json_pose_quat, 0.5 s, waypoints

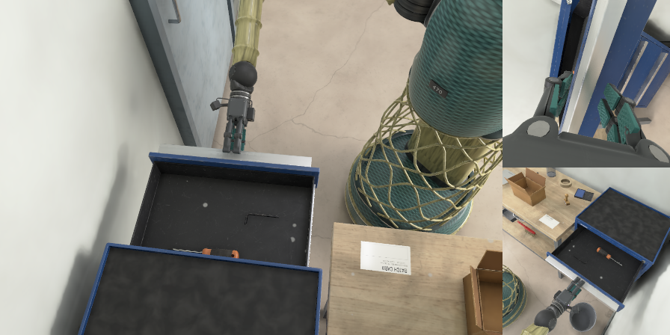R 736 -259 81, 67 66 -34, -23 -24 -94, 57. Camera 1033 343 1167, -24 -42 -87, -80 60 -7
{"arm": {"position": [0.736, -0.259, 0.081], "rotation": [0.531, -0.755, 0.313, -0.224], "gripper": 0.057}}

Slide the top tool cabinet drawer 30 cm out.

{"arm": {"position": [0.714, -0.281, 0.083], "rotation": [0.528, -0.757, 0.312, -0.225], "gripper": 0.077}}
